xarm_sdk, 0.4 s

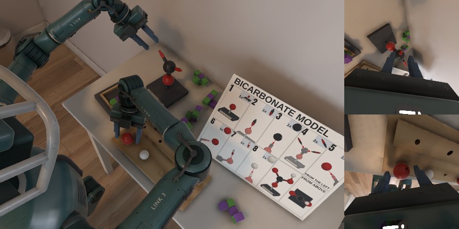R 358 53 39, -30 -16 -94, 50 -86 -1, 64. L 608 198 216, 42 -53 -74, 60 -44 66, 35. Base. Camera 133 -298 839, 43 32 -85, 69 -72 7
right.set_servo_cartesian([357.8, 52.9, 39.0, -179.3, 20.1, 30.4])
right.set_gripper_position(494)
left.set_servo_cartesian([608.2, 198.1, 215.7, 137.9, 7.8, 46.7])
left.set_gripper_position(269)
base.move(0.0, 0.0, 0.0)

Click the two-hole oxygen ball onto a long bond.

right.set_servo_cartesian([356.1, 51.5, 28.0, -179.3, 20.0, 30.4])
base.move(-0.1, 0.0, 0.0)
